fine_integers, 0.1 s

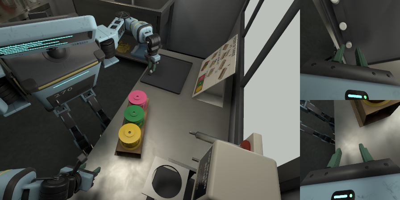R 508 -144 72, -31 49 -82, 84 54 0, 55. L 186 512 53, 0 0 -100, 100 -9 0, 34. Base. Camera 801 -117 751, -45 46 -77, 69 73 3
50756,-14385,7246,-12336,-22587,-3960,5452,18584,51161,5267,-23147,-21229,13,3392,0,0,0

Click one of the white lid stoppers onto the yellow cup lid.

50753,-14384,7239,-12338,-22585,-3957,5452,18270,51132,4000,-23151,-21222,27,3392,-9,-4,1
